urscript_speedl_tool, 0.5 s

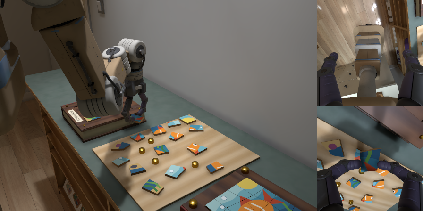R -88 481 892, 0 100 0, 48 0 88, 28, tips 0 -24 130, 0 21 131. L -508 221 723, 0 100 0, 96 0 27, 126, tips 0 75 146, 0 -74 147. Base. Camera 551, -1 44 90, 100 3 0

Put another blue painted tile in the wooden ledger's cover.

speedl(in_tool([0.160, 0.001, 0.001, 0.00, 0.00, -1.19]), a=5) # right
rq_move(229) # right
set_thumb([0.000, 0.000, 0.000]) # right
set_index([0.000, 0.000, 0.000]) # right
speedl(in_tool([0.000, 0.000, 0.000, 0.00, 0.00, 0.00]), a=5) # left
rq_move(0) # left
set_thumb([0.000, 0.000, 0.000]) # left
set_index([0.000, 0.000, 0.000]) # left
set_base([0.000, 0.000, 0.000])
